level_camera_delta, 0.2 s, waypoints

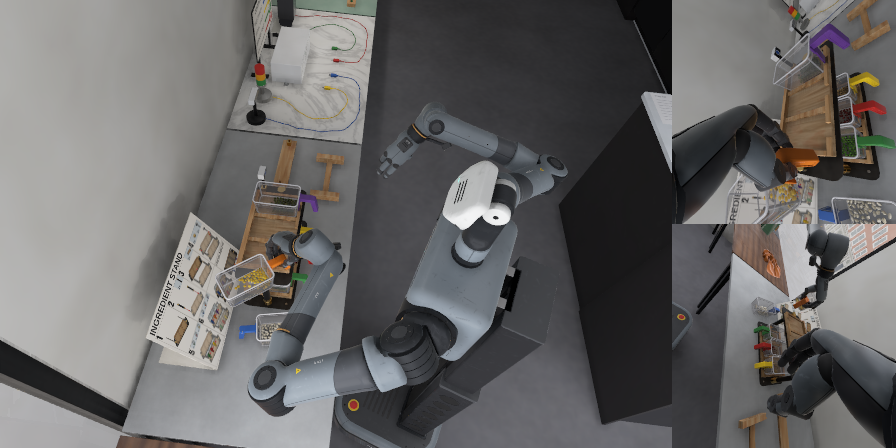R 228 1081 924, -22 95 22, -70 0 -71, 44, tips 16 16 124, 26 77 125, 6 77 124, -13 41 66. L -102 1143 619, -28 94 -17, 52 0 -85, 17, tips 16 -27 123, 25 -60 125, 6 -60 124, -14 -60 121. Base. Camera 1462, 4 84 55, 100 -5 0

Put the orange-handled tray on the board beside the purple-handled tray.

R500500500500500500499t500500500r500500500 L527491536500518500485t506459481i498525489m500512494r500506498 B500500500
